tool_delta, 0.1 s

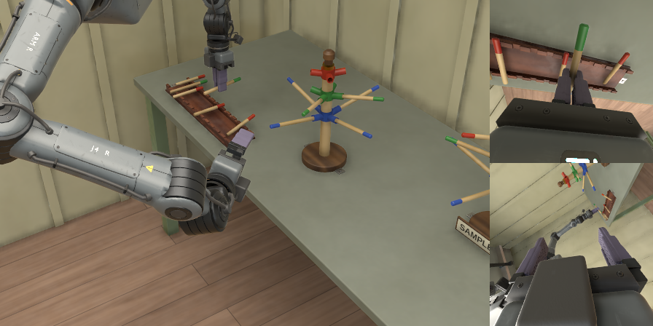R -39 746 1025, 25 18 95, -35 93 -9, 94. L -110 1057 1840, 0 99 -13, 59 -10 -80, 10. Base. Camera 1156, -2 59 80, 100 3 0

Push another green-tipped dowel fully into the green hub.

R500500500 L529548471488503494490
